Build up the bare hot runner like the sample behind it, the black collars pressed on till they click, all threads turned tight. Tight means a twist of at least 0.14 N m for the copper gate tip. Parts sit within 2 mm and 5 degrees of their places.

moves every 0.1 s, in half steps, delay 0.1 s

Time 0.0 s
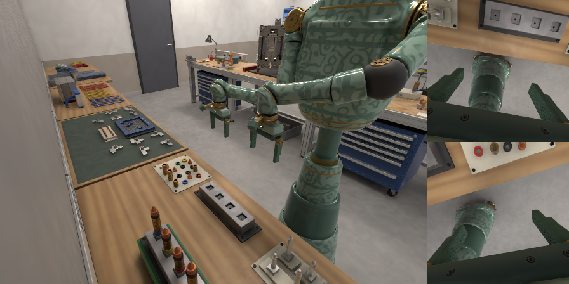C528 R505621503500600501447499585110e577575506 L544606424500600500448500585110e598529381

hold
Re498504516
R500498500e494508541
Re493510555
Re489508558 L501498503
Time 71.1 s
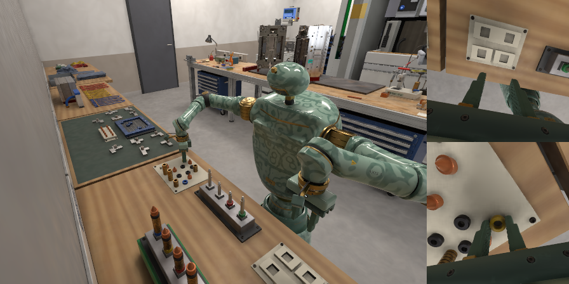C528 R456668514500600500483500599026e488602578 L558621357500600500443500582040e628585349

R540446432
R547450415
R551452409
R553454410
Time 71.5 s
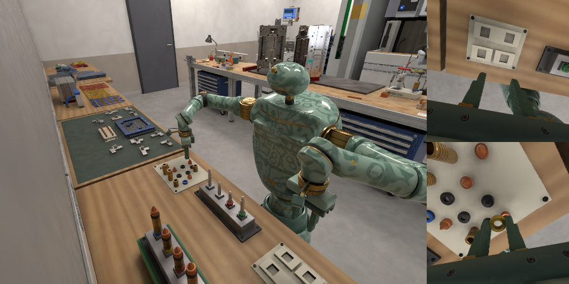C528 R463657502499600500483500599026e483600571 L558621357500600500443500582040e628585349

R553454410e457472422
R553452410
R553452410
R553452410
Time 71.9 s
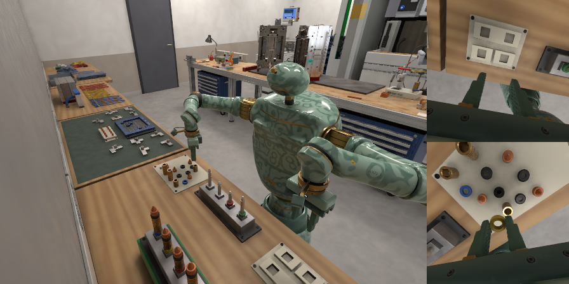C528 R474647482499600500483500599026e473594554 L558621357500600500443500582040e628585349

R551452409
R551454409
R554458408
R555466407
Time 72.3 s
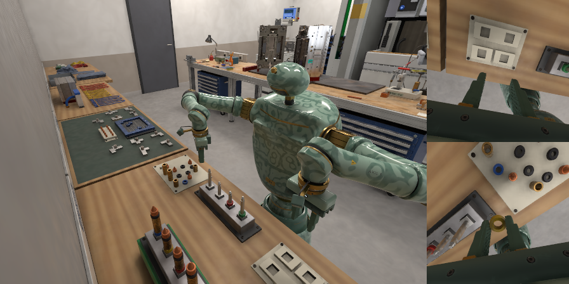C528 R484636462499600501483499599026e469585532 L558621357500600500443500582040e628585349

R554478404498500499500
R554500404e517496395
R552520407e520514397
R542526425
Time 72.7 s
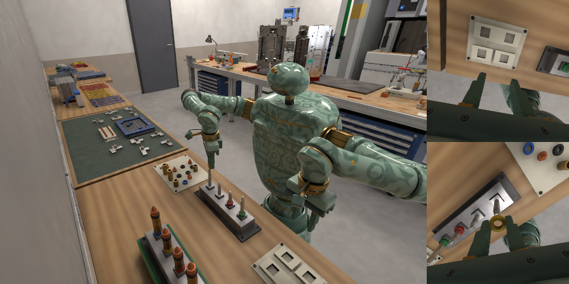C528 R496632441500600501483499599026e472579508 L558621357500600500443500582040e628585349

R530522446
R515514474
R505506493
hold
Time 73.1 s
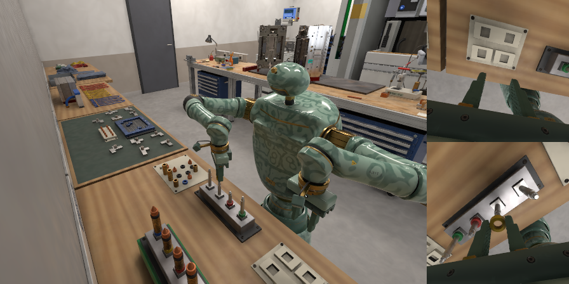C528 R503636429500600500483499599026e475581495 L558621357500600500443500582040e628585349

R499500502
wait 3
R499500502
hold
R499498502
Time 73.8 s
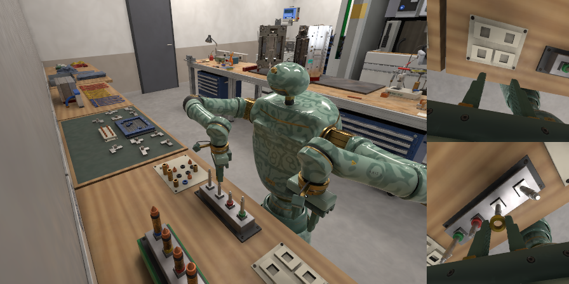C528 R502637429500600500483500599026e475582495 L558621357500600500443500582040e628585349

hold
hold
R502520501
R502544501
R500558500
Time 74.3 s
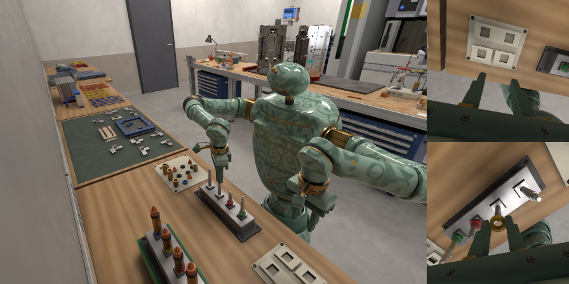C528 R502640429500600500483500599026e475582495 L558621357500600500443500582040e628585349

R500560500
R502560501e494548498
R502554501
R500534500
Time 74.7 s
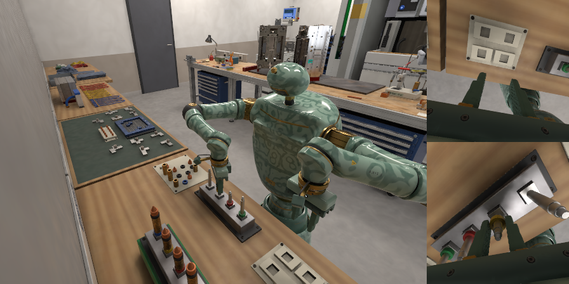C528 R502653429500600500483500599026e474592495 L558621357500600500443500582040e628585349

R500512500500500500510
R502502501
hold
hold
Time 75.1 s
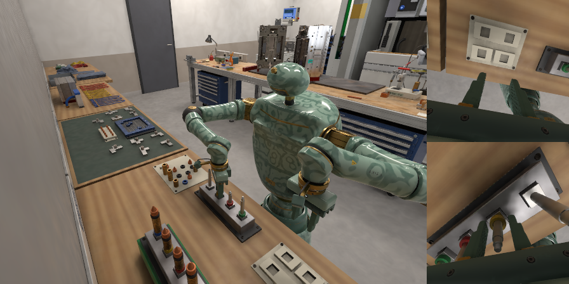C528 R502656429500600500483500599036e473595494 L558621357500600500443500582040e628585349

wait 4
R502498501
hold
hold
hold
R502478501
R502454501
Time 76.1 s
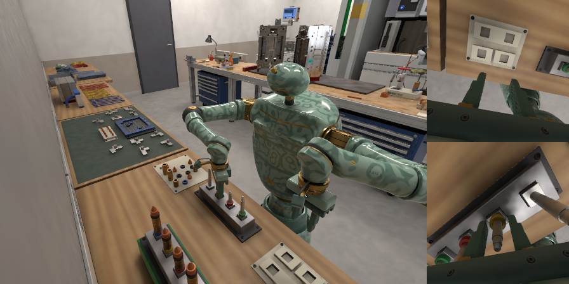C528 R502654429500600500483500599036e473594494 L558622357500600500443500582040e628585349

R499426502
R493408507500498500506
R473412525500496500500
R452432545500492500500e486472559
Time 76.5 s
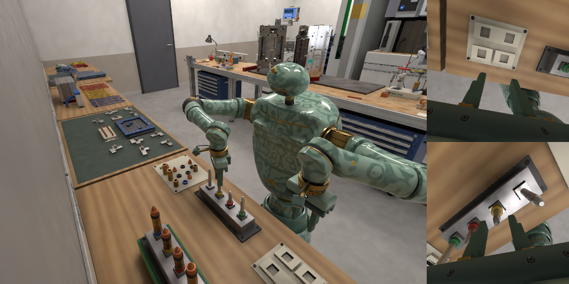C528 R501639430500600500482500598036e474584496 L558621357500600500443500582040e628585349

R436466560500486500500
R427500566502484501500
R426526565502486501500
R428540565500488500500
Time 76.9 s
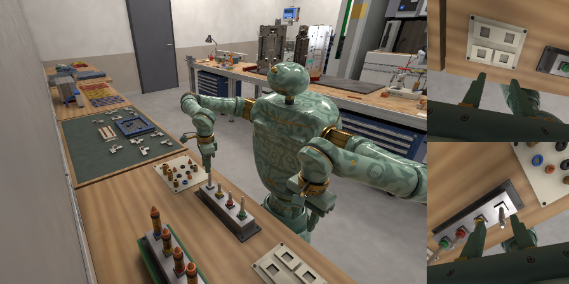C528 R487634443500600499473500596042e470583511 L558621357500600500443500582040e628585349

R431550564500488500500
R432554563502488501500e493554563
R435556559502488501500e497554564
R438560554502490501500e502550557
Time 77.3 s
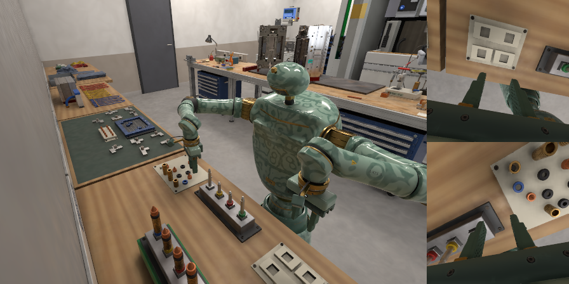C528 R472645457500600500464500593042e468593527 L558621357500600500443500582040e628585349

R449570545500492500500
R462580534500494500500
R478572521
R492552509501498503500
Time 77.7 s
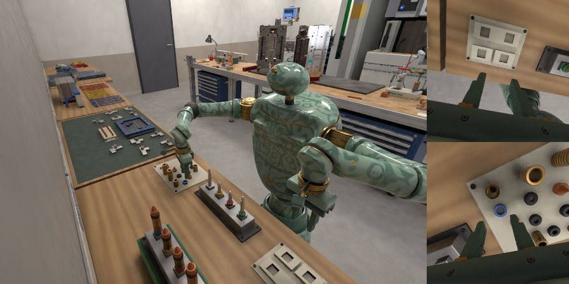C528 R462661466501600500459500591042e469604537 L558621357500600500443500582040e628585349

R499528502
hold
hold
hold
R500510500
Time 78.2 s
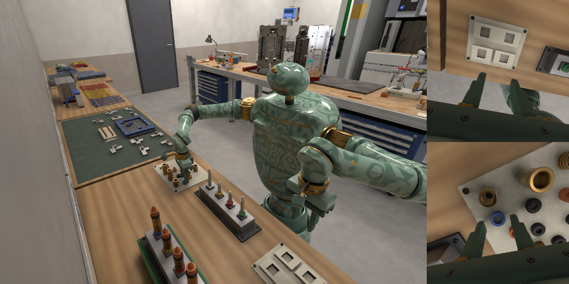C528 R462666466500600500458500591042e469608538 L558621357500600500443500582040e628585349

R499520502
R499518502
R500508500
hold
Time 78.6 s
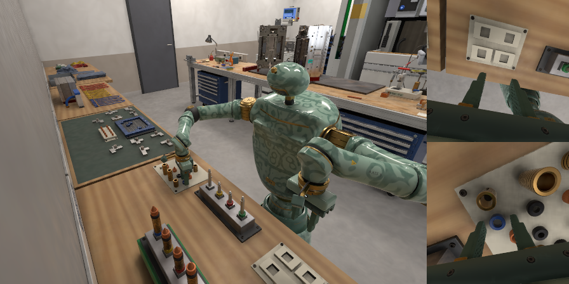C528 R462669466500600500458500591042e469610538 L558621357500600500443500582040e628585349

hold
R502500501498500499460
R502500501498500499460
R500498500500500500461
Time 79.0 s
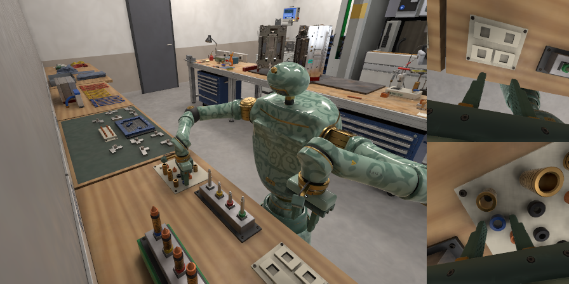C528 R462670466500600500458500591026e469610538 L558621357500600500443500582040e628585349

R500498500
hold
hold
R503478499
R507452497
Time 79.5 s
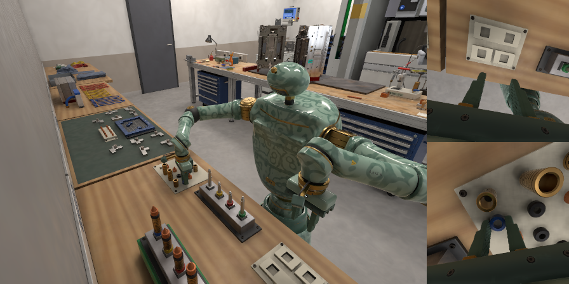C528 R462670466500600500458500591026e469610538 L558621357500600500443500582040e628585349

R518426488
R532412478
R549412468
R560418459
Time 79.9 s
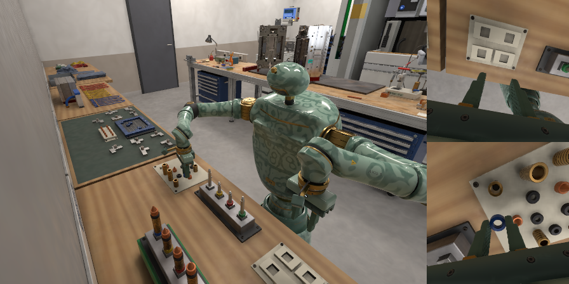C528 R465656463500600499458500591026e468602536 L558621357500600500443500582040e628585349

R565424455
R567430452
R571438450
R573448448e511458432
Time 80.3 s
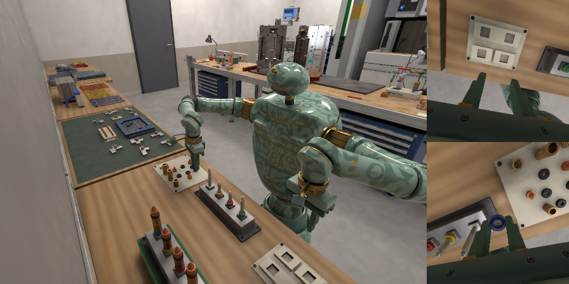C528 R478639454500600500458500591026e468590525 L558621357500600500443500582040e628585349

R562464456
R547480467
R526492484
hold
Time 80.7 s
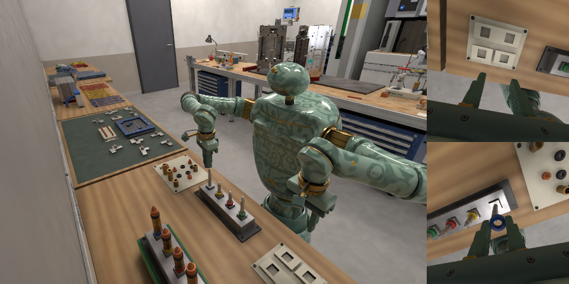C528 R491631444500600500458500591026e470582512 L558622357500600500443500582040e628585349

hold
hold
R499518502
R499536502
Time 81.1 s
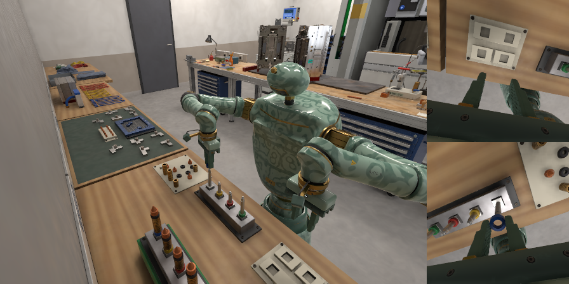C528 R492631443500600500458500591026e470582512 L558621357500600500443500582040e628585349

R501546503
R502550501
R500566500e494552498
R500576500e494562498
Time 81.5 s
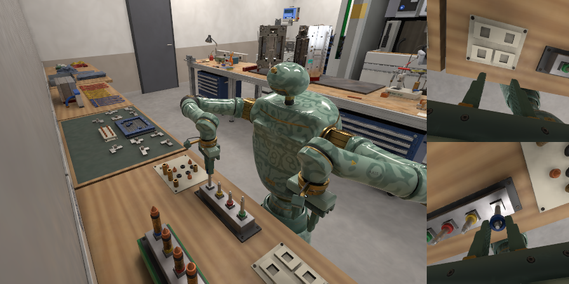C528 R492640443500600500458500591026e469588512 L558621357500600500443500582040e628585349

R500568500
R500550500
R502526501
R502512501500500500511
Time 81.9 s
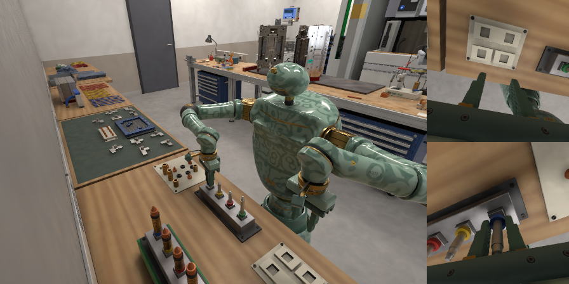C528 R492654443500600500458500591026e468599511 L558621357500600500443500582040e628585349

hold
hold
hold
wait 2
R500478500
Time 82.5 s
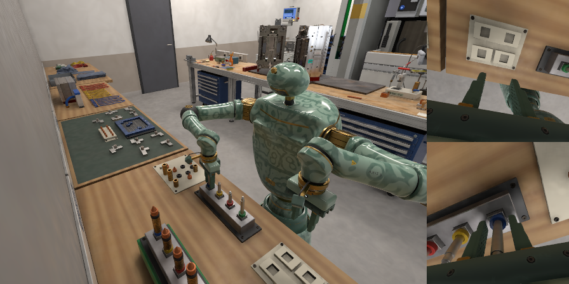C528 R492656443500600500458500591037e468600511 L558621357500600500443500582040e628585349

R502454501
R502428501
R499408502
R495400504
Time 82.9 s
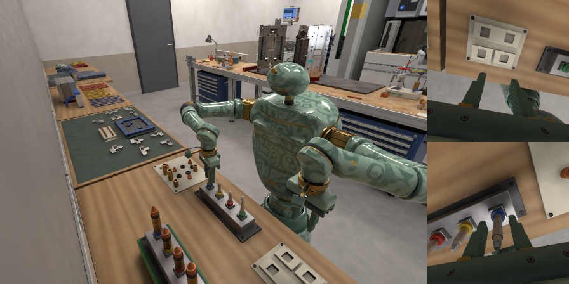C528 R492647443500600500458500591037e469593511 L558621357500600500443500582040e628585349

R488412511e507448515
R461462524500498500500
R434516539500496500500
R421544547500496500500
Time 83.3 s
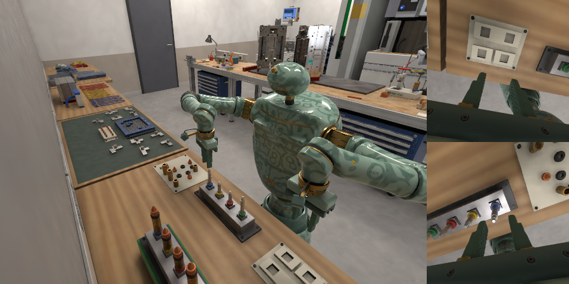C528 R488631446500600499458501591037e470583515 L558621357500600500443500582040e628585349

R417544549500496500500
R417540550502496501500
R418538548502496501500
R418538548
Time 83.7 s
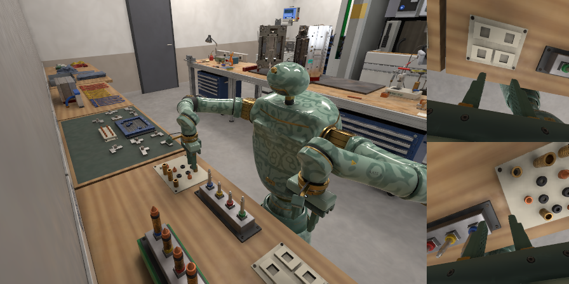C528 R471640456501600500455501589037e468592528 L558621357500600500443500582040e628585349

R418538548499496502500e503542541
R420538549499496502500
R423538548502496501500
R438530537
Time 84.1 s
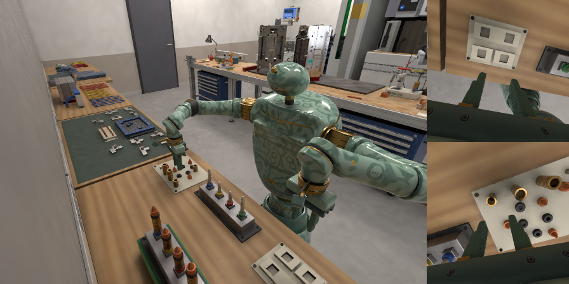C528 R453649467501600500452501588037e468600537 L558621357500600500443500582040e628585349

R456520525499498502500
R479510512
R495502504
R500498500
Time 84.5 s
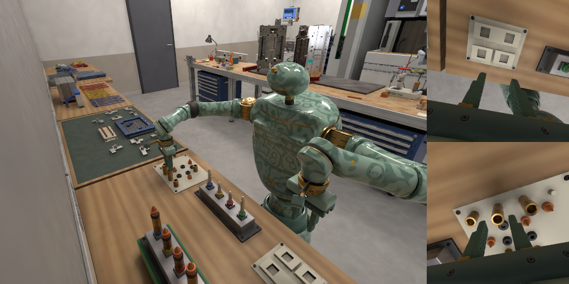C528 R443654473501600500451501587037e469604540 L558621357500600500443500582040e628585349

hold
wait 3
R501498498
hold
hold
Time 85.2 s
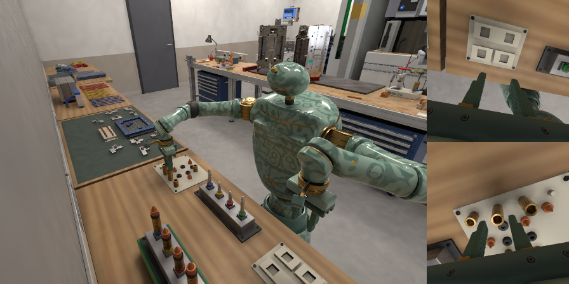C528 R443653473500600500451500587037e469604540 L558621357500600500443500582040e628585349

hold
R502516501
R502532501
R502538501
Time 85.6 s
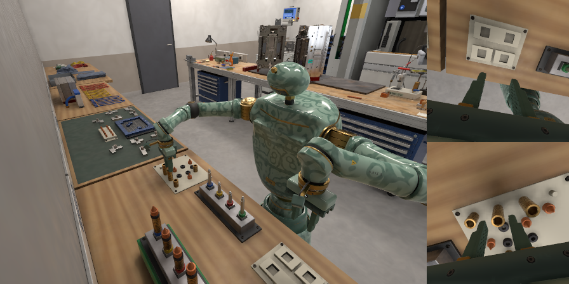C528 R443656473500600500451500587037e469604540 L558621357500600500443500582040e628585349

R500532500
R502522501
R502510501
hold
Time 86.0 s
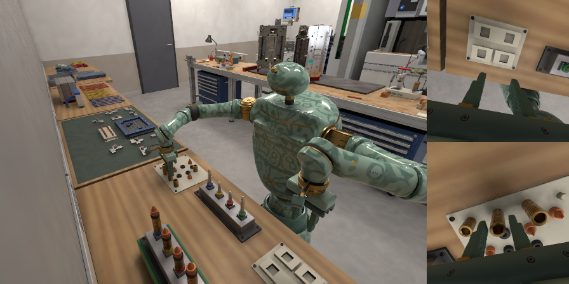C528 R443662473500600500451500587037e470608540 L558621357500600500443500582040e628585349

R500500500
R500500500500500500464
hold
hold
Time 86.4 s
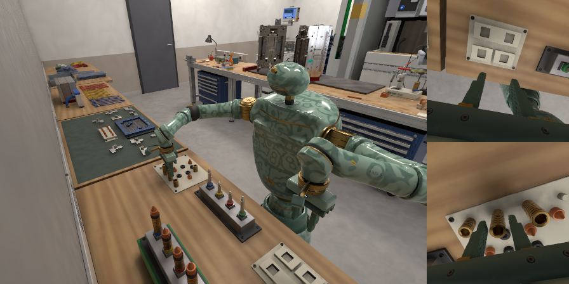C528 R443662473500600500451500587024e470608540 L558621357500600500443500582040e628585349

hold
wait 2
R502474501
R504446498
R515420489
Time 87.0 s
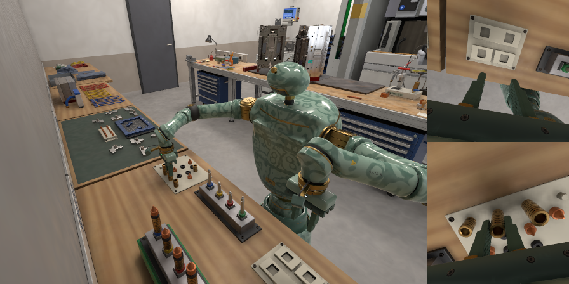C528 R443661473500600500451500587023e469607540 L558622357500600500443500582040e628585349

R533410474
R555426453
R573452436
R582468428
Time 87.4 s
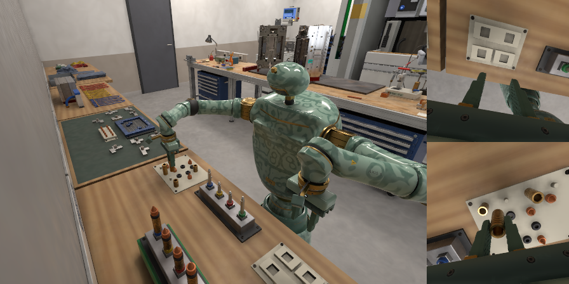C528 R450644467500600499451500587023e468598536 L558621357500600500443500582040e628585349

R584472424
R586474426
R586476426
R584476424e510478419
